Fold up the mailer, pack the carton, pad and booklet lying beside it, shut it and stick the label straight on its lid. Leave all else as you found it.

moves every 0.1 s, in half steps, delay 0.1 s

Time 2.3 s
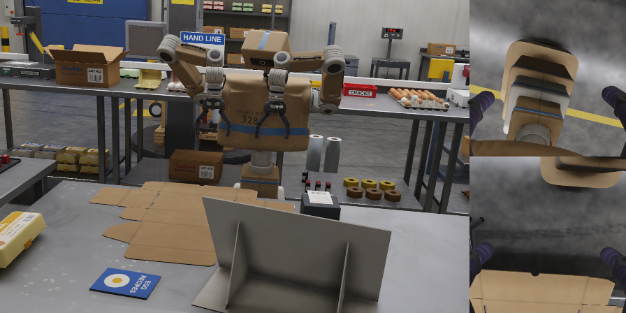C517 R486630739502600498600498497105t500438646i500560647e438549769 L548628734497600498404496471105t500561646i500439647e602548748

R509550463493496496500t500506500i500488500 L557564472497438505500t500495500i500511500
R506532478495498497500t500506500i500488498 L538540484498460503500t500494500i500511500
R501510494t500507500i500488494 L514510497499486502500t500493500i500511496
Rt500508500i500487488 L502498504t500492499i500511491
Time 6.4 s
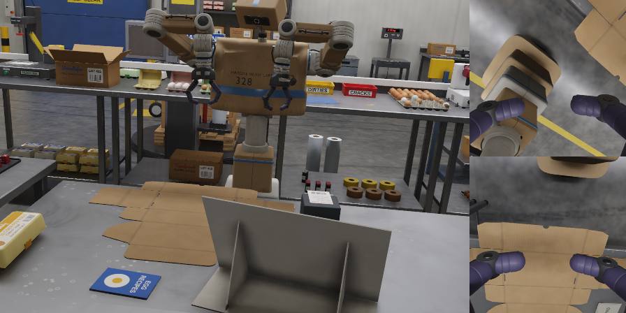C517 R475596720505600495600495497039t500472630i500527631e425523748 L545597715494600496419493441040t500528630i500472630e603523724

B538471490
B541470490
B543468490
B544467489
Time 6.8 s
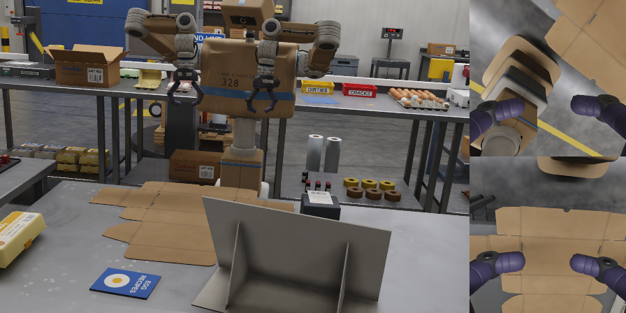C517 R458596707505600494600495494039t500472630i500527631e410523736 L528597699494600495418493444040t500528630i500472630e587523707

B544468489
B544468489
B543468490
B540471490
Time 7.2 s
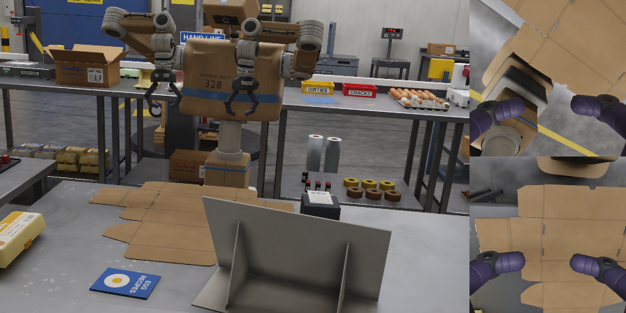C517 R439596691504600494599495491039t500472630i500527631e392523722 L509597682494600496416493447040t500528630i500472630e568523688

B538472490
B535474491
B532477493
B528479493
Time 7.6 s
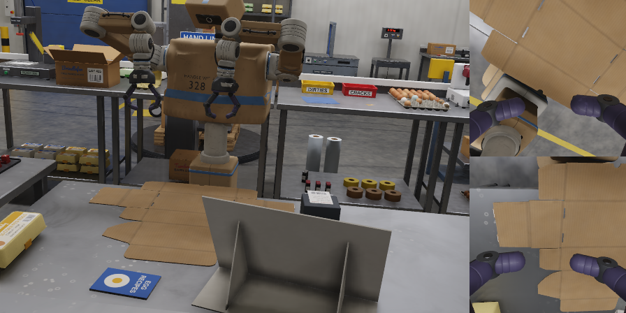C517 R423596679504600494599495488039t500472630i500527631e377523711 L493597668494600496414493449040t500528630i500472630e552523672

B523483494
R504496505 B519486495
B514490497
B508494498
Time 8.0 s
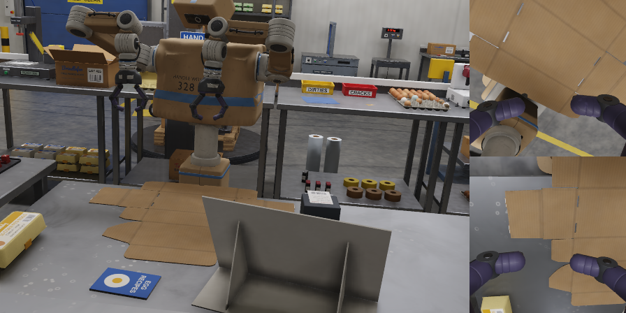C517 R414596672504600494599495487039t500472630i500527631e367523704 L483597659494600496414493450040t500528630i500472630e541523662

hold
hold
R509522496498496499500e503504495 L533526497500470504500e530500497
R511546486496494500500e505504491 L559556487500438507500e560498497
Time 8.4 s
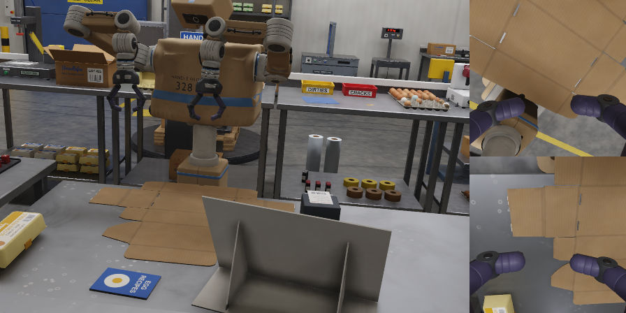C517 R413596671504600494599495487039t500472630i500527631e365523703 L482597658494600496415492448040t500528630i500472630e539522660

R510554476494494499500e511502490 L569566476502426508500e563498501
R507550469494496499500e511504490 L564562469502424508500e554512496
R503550469492498498500e508514484 L558558467502424508500e552534488
R503550469492498498500 L556556466502424508500e550546484
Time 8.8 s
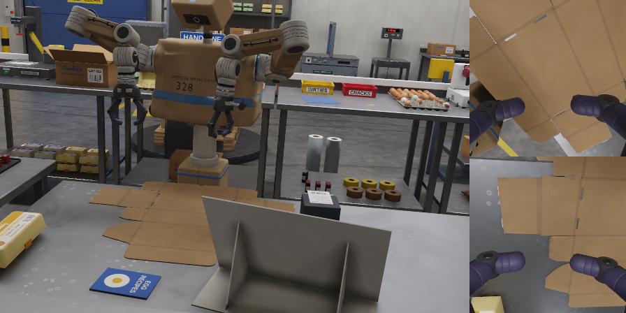C517 R414608666505599491599494491039t500472630i500527631e367523701 L496611653491599493454489412040t500528630i500472630e551523659

R504550470494498499500 L555554468502424508500
R504550470494498499500 L554552470502424508500
R505548468493498500500 L551548470502426508500
R505550468 L551546470502424508500
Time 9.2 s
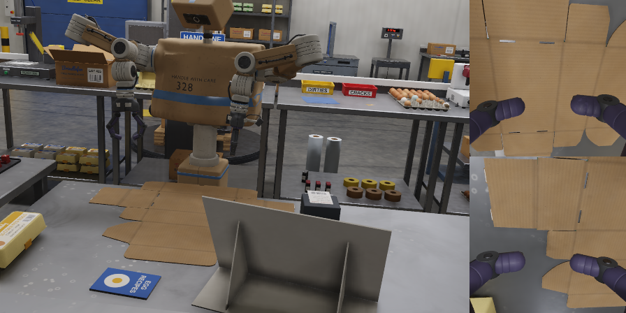C517 R415619658507599487599492493039t500472630i500527631e369529696 L507623645490599490509490401040t500528630i500472630e562533657

R507548469494500501500 L548544471501424510500
R507548469493500500500 L547544473501424510500e536536503
R505548468494500501500 L546542474501426510500e535540505
R505546468494500501500 L543538475501428510500
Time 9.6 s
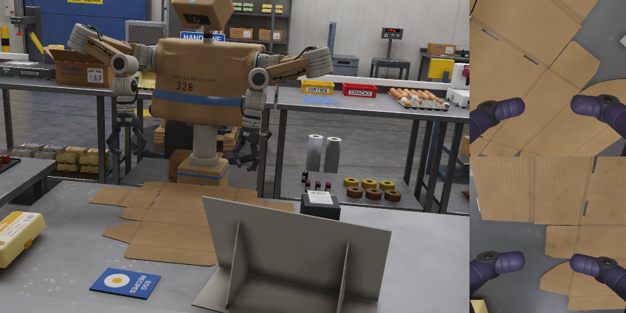C517 R417630651506598483600493493039t500472630i500527631e372537691 L518633639490598486561494421040t500528630i500472630e572542657

R507548466493500503500 L545540473501424510500
R508546468 L543538472501426510500
R509548466494502501500 L542538474501424510500
R508544468494502501500 L538534476501430510500
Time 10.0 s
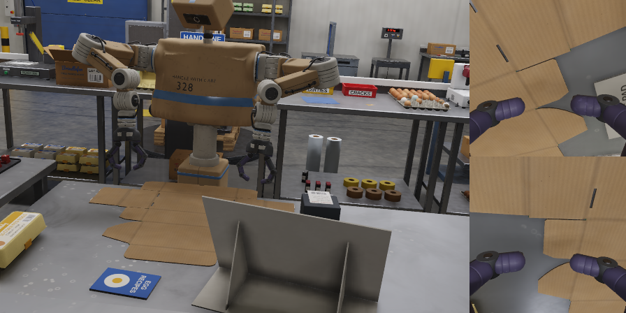C517 R418641643504598481600494493039t500472630i500527631e377545686 L527642633492598482593501465040t500528630i500472630e579550659

R504526482 L523520486500456507500
hold
hold
L498496503
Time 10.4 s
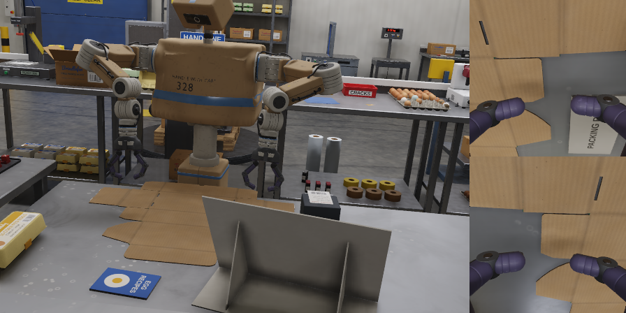C517 R419646639503598479600495493039t500472630i500527631e380550683 L532647630493598480599506491040t500528630i500472630e582554660

L499498502498500499500
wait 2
R498496503
L498496503
R498496503
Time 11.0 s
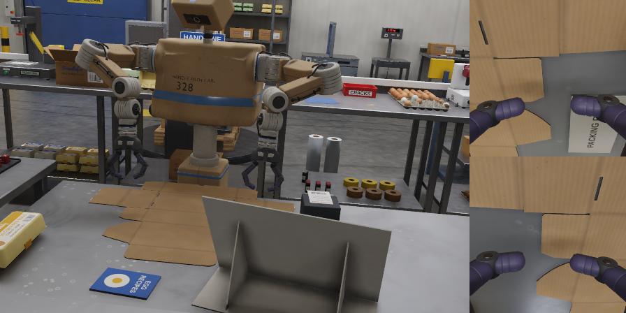C517 R419646639504598479600495493039t500472630i500527631e380550684 L532647629493598480599505491040t500528630i500472630e582555660

hold
hold
R503534488 L483530490
R506570471 L468566476
R509586463 L462582470e445546475
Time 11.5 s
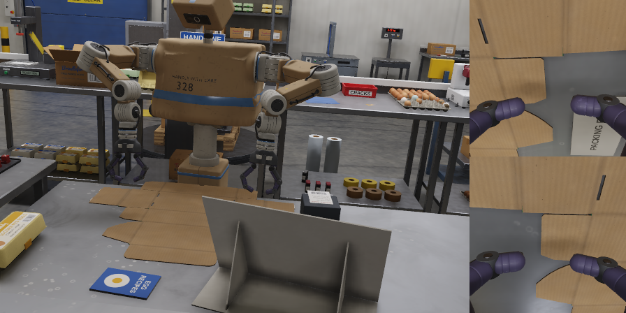C517 R420651638504598479600495493039t500472630i500527631e381552683 L529651628493598480599505490040t500528630i500472630e580556659

R508582465 L466578472
R507570474 L473570479
R507558485 L483558485
R504544493 L493544493
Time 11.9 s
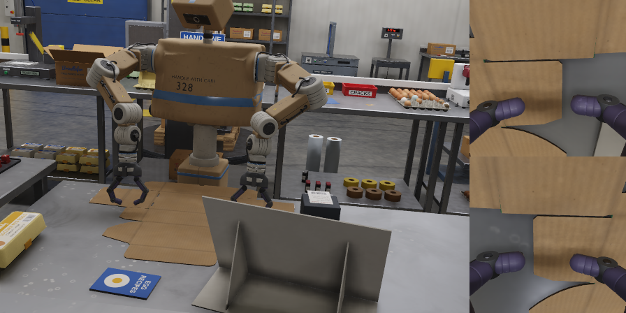C517 R421668630504598480600495493039t500472630i500527631e390565680 L523668622493598480599505491040t500528630i500472630e569566655

R500528500 L497528501
R498512503 L498512503
R498508503
Rt500499501i500501502 L501506503t500500501i500499502
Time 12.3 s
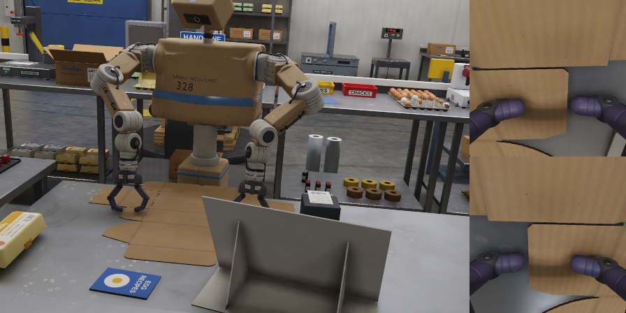C517 R422672629504598479600494493039t500472629i500527629e393571680 L522672621493598479599505491039t500528629i500472629e566571655

hold
R500506504t500499502i500502503 L500506504i500499503
R506504506 L493504507t500500502
R514502508 L485500512i500499504
R519498512t500499502i500503504 L484496514i500497504
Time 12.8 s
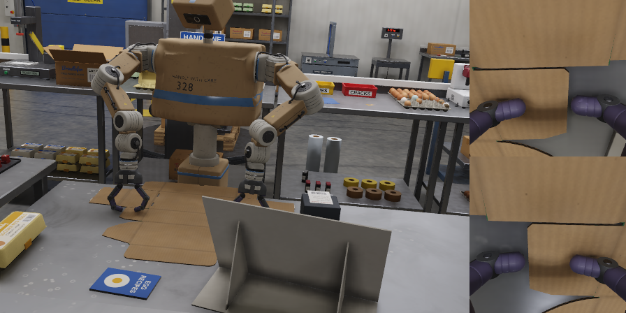C517 R422672629504598479600495493039t500472629i500527629e394571680 L522672621493598479599505491039t500529629i500473629e566571655

R517492510 L488490512
R511486509i500504503 L489486510501502503500i500495503
R509482508500498496500t500499500i500499500 L490480508501502506500t500501500i500501500
R510476504500498493500t500503498i500492497 L490474505500502507500t500498499i500507497
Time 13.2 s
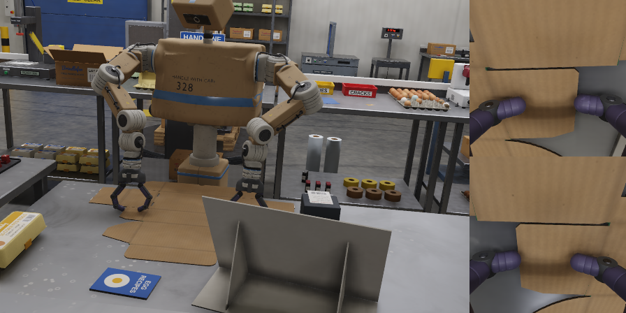C517 R424671630503598479600495493045t500467632i500529632e394570680 L520671622493598480599505490044t500532632i500472632e566570654

R511472502498498492500i500492496 L488470504500502507500t500493497i500513494
R512470503498498492500t500506498i500494497 L486470503500502507500t500488495i500516492
R517470503499498490500t500507498i500505501e494478499 L483470504501502510500t500493497i500494501
R515478502t500509497e502486497 L482478506t500493497
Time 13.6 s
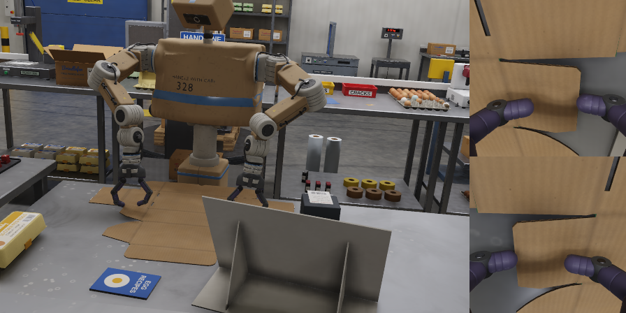C517 R425667630507597478599491494041t500464632i500522629e391567680 L519666623488597480599509489034t500534632i500483627e569568655

Rt500512496 Lt500492497
Rt500513496 Lt500490497
Rt500514496i500501500 L491496504t500489496
R514494504t500515496 L488494504t500488496
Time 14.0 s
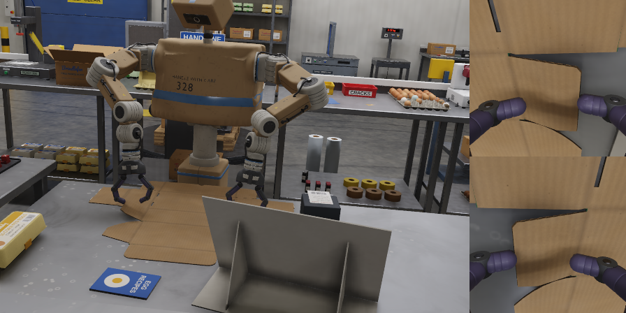C517 R426664630509597478599489494047t500464632i500528631e390565680 L518664623486597481599512488045t500534631i500473631e570567655

R526488504496498491500t500515495 L479488508498500508500t500487497
R537480504494496487500t500516495 L467482512497502512500t500487497
R552478504493496489500t500517494 L452478513495502511500t500485497e487492494
R562480503493498493500t500520494 L441478513496500507500t500482496
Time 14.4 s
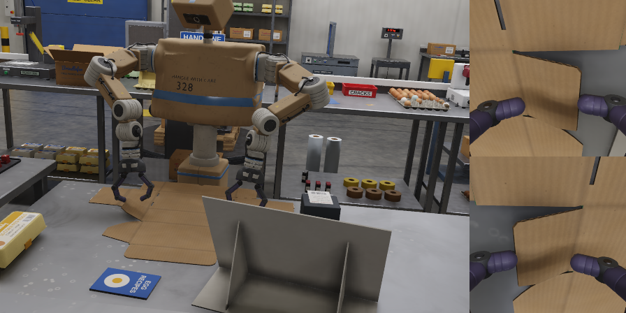C517 R427662630512596476599487495047t500464631i500528631e388563681 L517662623484596479598514488047t500536631i500472631e572566656

R574486501494498494500t500522494 L431482514496500507500t500479495
R582496501495498492500t500522496 L421492515495502509500t500476495
R575514504495498492500t500514501 L417508517495502509500t500475496
R556508497490500496500t500504503 L434512509492498505500t500487500
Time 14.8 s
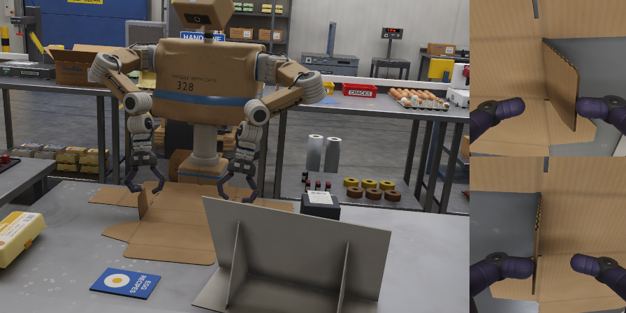C517 R439657630513595473599486497029t500483622i500528631e393562679 L507656625482595475598515487036t500525625i500472631e565563653

R548506502489500498500t500497504 L446504511491500504500t500504503
R549516504491500499500t500493505 L452512513491500504500t500513505
R543526503493500500500t500490505 L458526507493500503500t500514504
R533536499t500491504 L465536504496500502500
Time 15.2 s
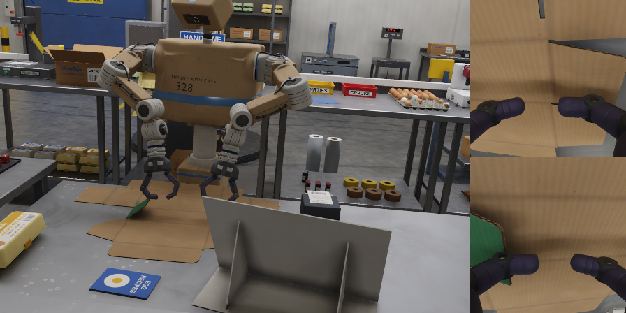C517 R450660629514593467599484498029t500483627i500528631e401566678 L494660626480593470598516486031t500520628i500472631e556568652

R522538499t500491503 L475538503
R514534499t500492502 L481534505
R506518501t500494501 L490518505
Rt500496501
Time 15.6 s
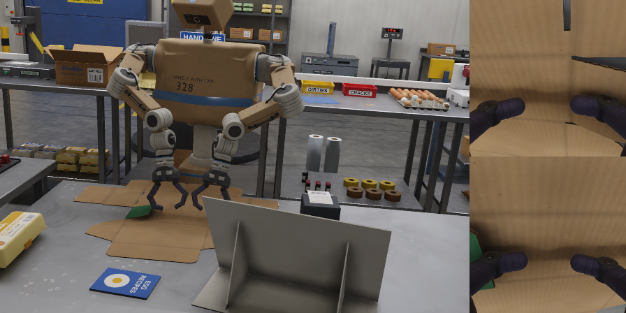C517 R456668628514593465599484498039t500473631i500528631e408573679 L488668626480593468598517486039t500528630i500472631e549574652

R498498503t500497500 Lt500501500
Rt500498499
hold
Rt500499499
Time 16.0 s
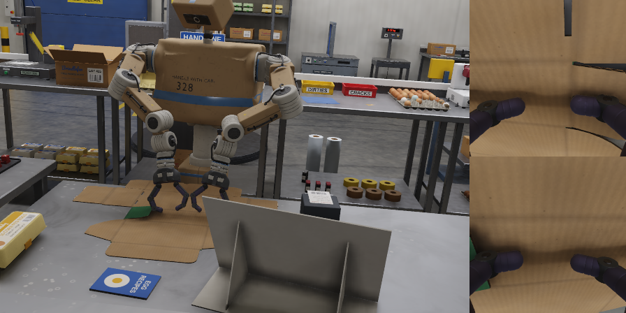C517 R456669628514593465599484498042t500470631i500528631e409573679 L488669626479593468598517486040t500528630i500472631e549575653

L499496502
Rt500500499 L499494502
hold
hold
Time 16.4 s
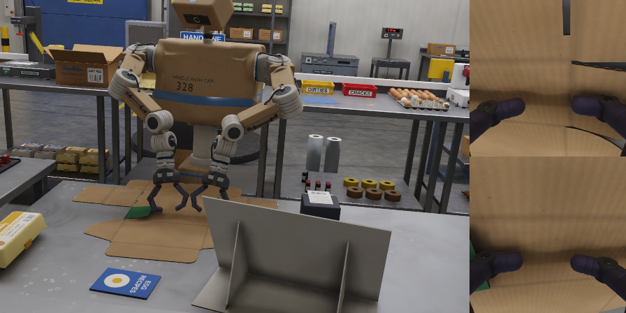C517 R456669628514593465599484498041t500470630i500528631e409573679 L488669626479593468598517486040t500529630i500472631e549575653

L498498503
Rt500501500
R479492504t500506501i500495500e487488499 L482490503t500494500i500505500e476492497
R446482504 L450476505499498497500
R420472505499500502500i500495500 L443464505499496494500i500505500
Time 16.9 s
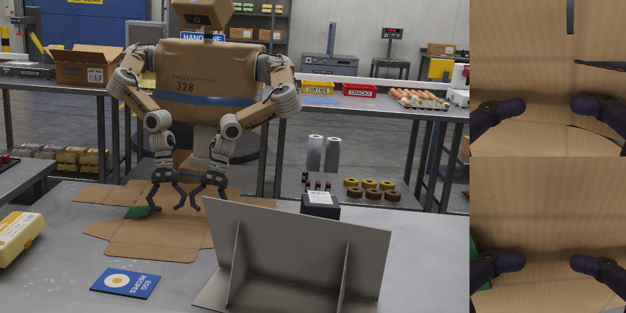C517 R453668628514593465599485498035t500474630i500526631e407572679 L485668626480593468598517486035t500526630i500474631e547574652

R410466506500500504500t500502500i500495500 L467454503498496492500t500498500i500505500
R420464507501500506500i500495500 L510456499498496492500t500499500i500505500
R432462508502502508500t500502500i500495500 L543466498501496491500t500498500i500505500
R442468507501504510500t500503500i500495500 L550478498501496491500t500497500i500505500
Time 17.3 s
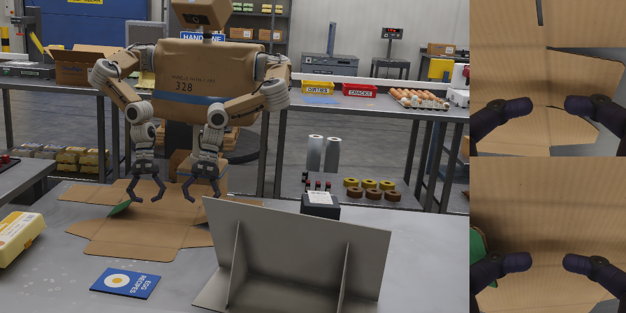C517 R436662629511593465599488498025t500478630i500520631e393565680 L482659626486593467599511489026t500522630i500480631e539569652

R456480503502504508500t500503500i500495500e487480502 L539490498500498493500t500496500i500505500
R466492502500502507500t500503500i500495500e494488501 L523498500499498494500t500496500i500505500
R475498503501502506500t500503501i500495500e500496500 L519500500499498494500t500496500i500505500
R482500503501502506500t500503501i500495500 L513500501t500497500i500505500
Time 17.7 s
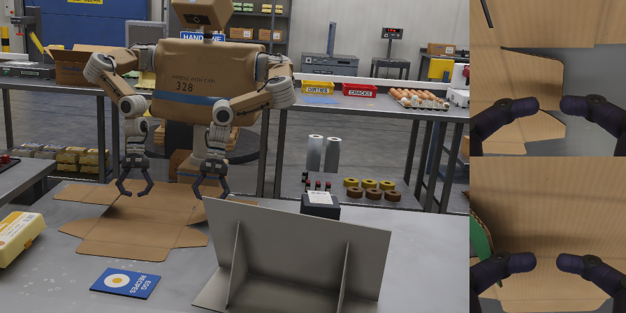C517 R427658629505594465600493496017t500482630i500515631e388560681 L489658625490594467599507490017t500519630i500485631e543567651

R487502502500502504500t500503500i500495500 L510502499500498496500t500496500i500505500
R492502502500502504500t500504500i500495500 L508500498t500496500i500505500
R493502500t500504500i500495500 L506500499500500496500t500496500i500505500
R494502499501502503500t500503501i500495500 L506500499t500496500i500505500
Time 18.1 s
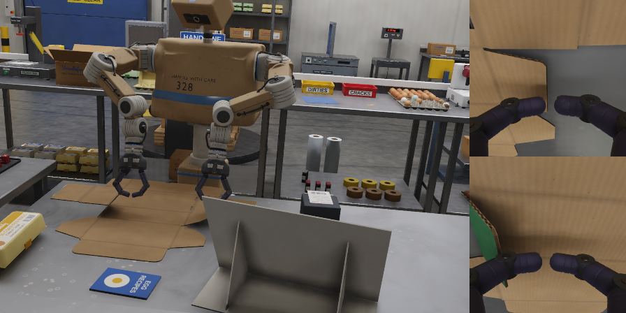C517 R424659629501594466600497494005t500488630i500509631e388560680 L491658625493594466600504492005t500513630i500491631e543567651

R494502499t500504501i500496500 L504502500499498497500t500496500i500504500
R494502499501500503500t500504501 L506502499498498496500t500496500
R493502500500500504500t500504500 L506500499499498494500t500496500
Rt500501499i500496498 L504500500t500495500
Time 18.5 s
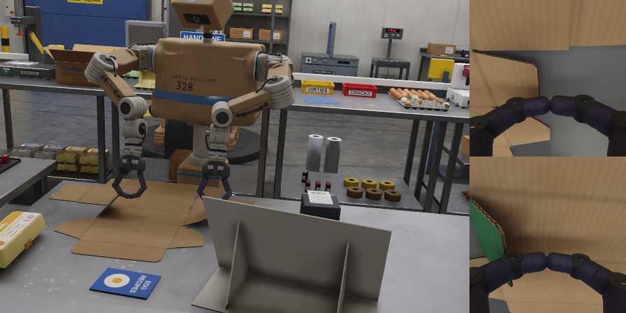C517 R423660629498594466600499493000t500492631i500506632e389561680 L493659624496594466600501492000t500509631i500495631e542567651

R497500501t500501498i500495497 Lt500499499i500504498
Lt500499498i500505497
Lt500499498
hold
R504498493500502500500 L505496489
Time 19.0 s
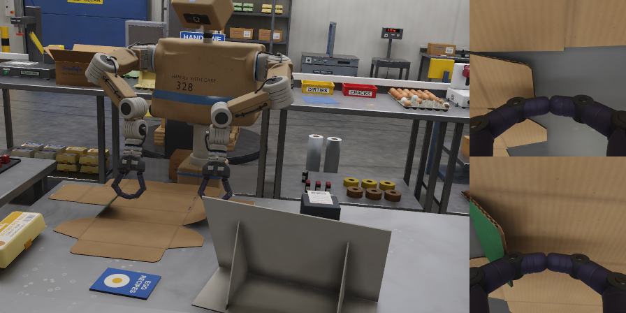C517 R422660628497594466600500493000t500492630i500505631e390561680 L493660624497594466600500493000t500509630i500496631e541567651

R514498478t500501499 L514496469500502500500
R521498466500504500500 L520496456500504500500
R524496461i500497498 L522498453500504500500i500503498
R519496469498502499500 L517496461
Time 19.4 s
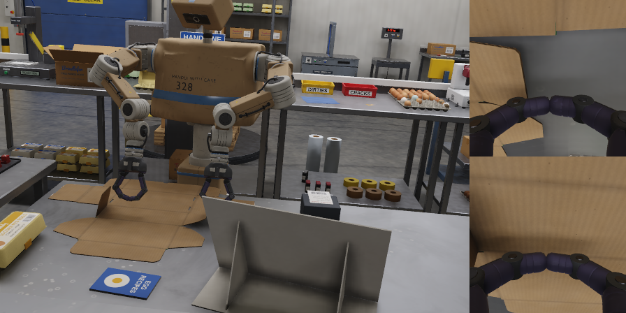C517 R424660624497594466600500491000t500492630i500505631e395563679 L495660618497594466600500491000t500508630i500496631e543567651

R508496486 L508496484499502502500
Rt500501499
hold
Lt500499498
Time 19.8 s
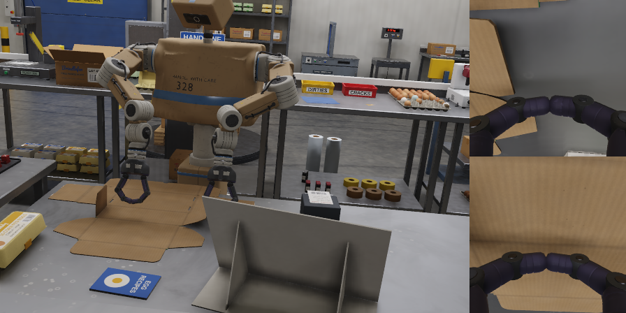C517 R427660619497594466600500491000t500492630i500505631e399564678 L498660613496594466599500490000t500508630i500495631e545567651

Li500502498
Lt500499499 B500499500
B499491505
B496478512
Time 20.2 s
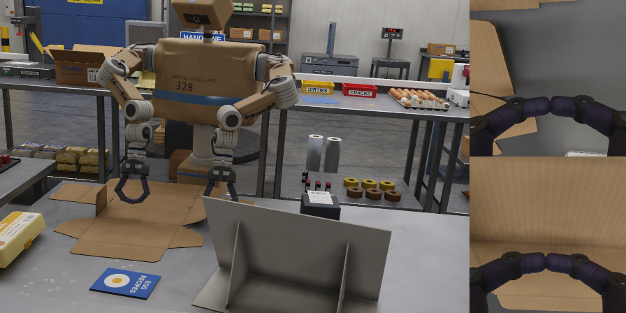C517 R427660619497594466600500491000t500491630i500505631e399564678 L497660613496594466599501490000t500509629i500496630e545567651

Ri500498498 B495469517
B495471516
B497484509
hold
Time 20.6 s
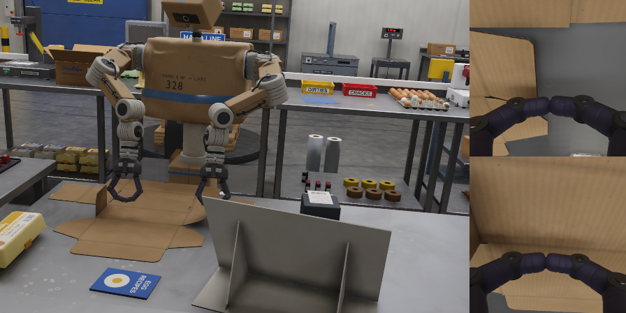C517 R420660622499594466600499495000t500491629i500505630e391564679 L491659618498594466600500494000t500509630i500495630e538567658

hold
hold
hold
hold
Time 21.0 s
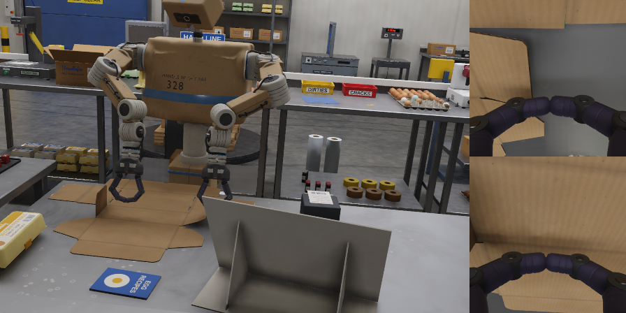C517 R422660621498594466600500495000t500491629i500505630e391564679 L493660618497594466600501494000t500509630i500495630e538567658

hold
hold
hold
R497506501502502501500t500499500i500499499 L494502510505508510500t500500499i500501499
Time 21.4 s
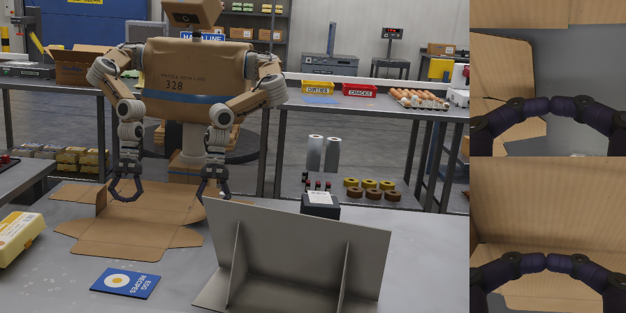C517 R421660621498594466600500495000t500491629i500505630e391564679 L492660618498594466600500494000t500509630i500495630e538567658

R494514501503506499500t500493501i500508501 L485506517514514520500t500507501i500492501
R494518501503506499500t500484502i500519501 L486512519515514521500t500516502i500481501
R494518501503506499500t500481502i500523501 L487518518514510520500t500519502i500477501
R493518500503504499500 L488526516513508517500
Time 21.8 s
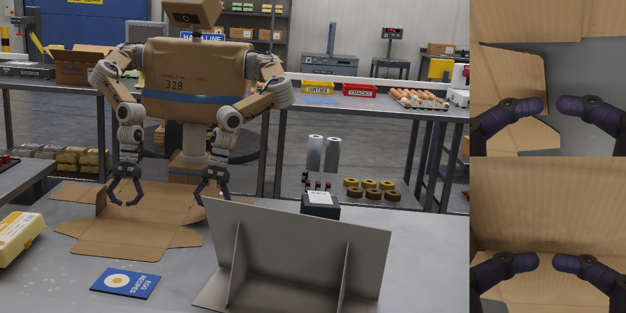C517 R420664621497595468600500492019t500481631i500516631e393566679 L489662621484595475598513487018t500520631i500485631e543568659

R494518501502502501500t500493500 L488530512512506515500
R498520503 L485526509508502510500
R498520503500502500500 L483518508i500499500
R498514503t500501499i500499500 L481510507t500499499
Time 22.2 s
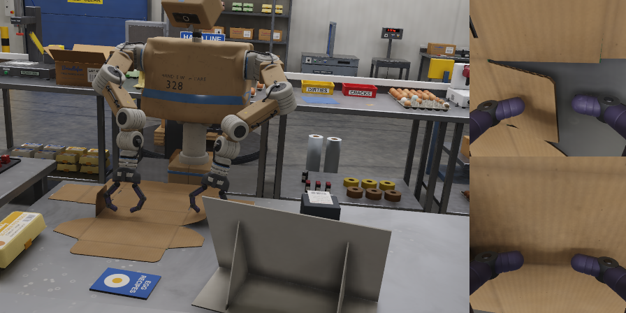C517 R420669621496595469599500490042t500470631i500529631e395570680 L486669623474595482596523485041t500530632i500472631e545573660

R500512504 L481504505
R498512503t500501499i500499499 L478500505499500497500t500499499
R498510503 L481498505499498494500
R497508505 L488496504
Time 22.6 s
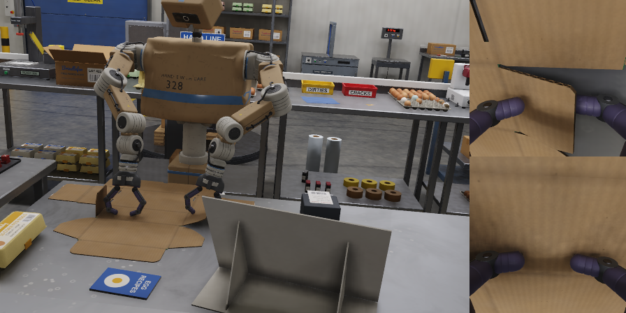C517 R420671620497595469599500489040t500471630i500528630e397573680 L482670623475595482596522485040t500529631i500472631e541575660

Ri500500501 L496496502499500497500
hold
Ri500500502
L499496502
